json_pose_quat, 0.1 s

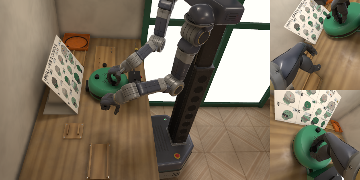R 413 33 121, 0 0 -100, 74 -67 0, 20, tips 15 29 124, 24 64 126, 6 63 125, -10 43 56, -22 41 51. L 456 279 163, 0 0 -100, -72 70 0, 41, tips 15 -19 125, 24 -74 125, 6 -75 125, -10 -40 66, -21 -39 59. Base. Camera 544 1090 1092, -17 -70 -69, -98 17 8
{"right": {"position": [0.413, 0.033, 0.121], "rotation": [0.002, -0.914, -0.406, 0.000], "gripper": 0.020, "thumb": [0.015, 0.029, 0.124], "index": [0.024, 0.064, 0.126], "middle": [0.006, 0.063, 0.125], "ring": [-0.010, 0.043, 0.056], "little": [-0.022, 0.041, 0.051]}, "left": {"position": [0.456, 0.279, 0.163], "rotation": [0.002, -0.390, 0.921, 0.000], "gripper": 0.041, "thumb": [0.015, -0.019, 0.125], "index": [0.024, -0.074, 0.125], "middle": [0.006, -0.075, 0.125], "ring": [-0.010, -0.040, 0.066], "little": [-0.021, -0.039, 0.059]}, "base": [0.000, 0.000, 0.000]}

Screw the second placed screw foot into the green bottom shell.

{"right": {"position": [0.413, 0.033, 0.122], "rotation": [0.001, -0.977, -0.213, 0.001], "gripper": 0.005, "thumb": [0.017, 0.041, 0.121], "index": [0.023, 0.057, 0.124], "middle": [0.006, 0.058, 0.124], "little": [-0.021, 0.041, 0.051]}, "left": {"thumb": [0.015, -0.019, 0.124], "index": [0.024, -0.075, 0.125], "middle": [0.006, -0.074, 0.126], "little": [-0.021, -0.039, 0.060]}}
